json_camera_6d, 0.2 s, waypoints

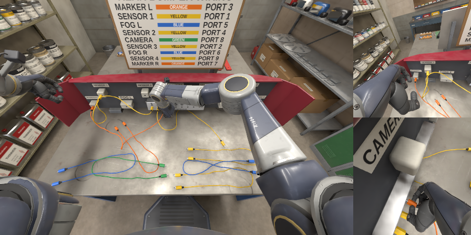R -85 -42 752, -53 18 83, 82 36 44, 1, tips 17 35 105, 18 58 107, 7 45 63, -10 43 56, -22 42 51. L -445 -84 486, 32 42 85, 50 69 -52, 15, tips 17 -26 106, 17 -68 108, 6 -43 74, -10 -40 66, -21 -39 60. Base. Head 0 52. Camera 1435, 0 -62 -79
{"right": {"position": [-0.085, -0.042, 0.752], "rotation": [0.219, -0.914, 0.342, 0.820, 0.362, 0.443], "gripper": 0.001, "thumb": [0.017, 0.035, 0.105], "index": [0.018, 0.058, 0.107], "middle": [0.007, 0.045, 0.063], "ring": [-0.010, 0.043, 0.056], "little": [-0.022, 0.042, 0.051]}, "left": {"position": [-0.445, -0.084, 0.486], "rotation": [0.803, -0.596, -0.011, 0.503, 0.687, -0.525], "gripper": 0.015, "thumb": [0.017, -0.026, 0.106], "index": [0.017, -0.068, 0.108], "middle": [0.006, -0.043, 0.074], "ring": [-0.010, -0.040, 0.066], "little": [-0.021, -0.039, 0.060]}, "base": [0.000, 0.000, 0.000], "head": [-0.002, 0.908]}

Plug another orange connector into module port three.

{"right": {"position": [-0.084, -0.052, 0.755], "rotation": [0.219, -0.917, 0.334, 0.820, 0.359, 0.447], "gripper": 0.000, "thumb": [0.020, 0.053, 0.095], "index": [0.023, 0.039, 0.096], "middle": [0.007, 0.045, 0.063], "ring": [-0.010, 0.044, 0.055], "little": [-0.021, 0.042, 0.051]}, "left": {"position": [-0.445, -0.085, 0.488], "rotation": [0.803, -0.596, -0.010, 0.503, 0.686, -0.526], "gripper": 0.015, "thumb": [0.017, -0.026, 0.106], "index": [0.018, -0.068, 0.107], "middle": [0.006, -0.043, 0.074], "ring": [-0.010, -0.041, 0.066], "little": [-0.021, -0.039, 0.059]}, "base": [0.000, 0.000, 0.000], "head": [-0.005, 0.907]}
